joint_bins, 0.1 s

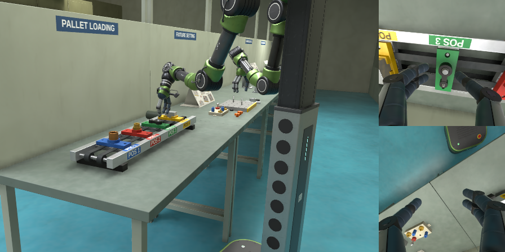R joints 24 3 121 -42 -108 -120, 401 -436 255, 0 0 -100, 21 98 0, 80, tips 0 -49 145, 12 48 147, -12 48 147. L joints -19 23 76 -34 -112 -63, 591 100 154, 13 -7 -99, -25 96 -10, 50, tips 0 34 145, 12 -33 147, -12 -33 146. Torso joints 835. Base. Camera -590 1424 525, 58 -78 -24, -79 -61 3

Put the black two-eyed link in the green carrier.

128 128 128 128 128 128 162 128 128 128 128 128 128 128 128 128 123 109 154 132 130 135 102 128 128 128 128 128 128 128 128 128 128 128 128 128
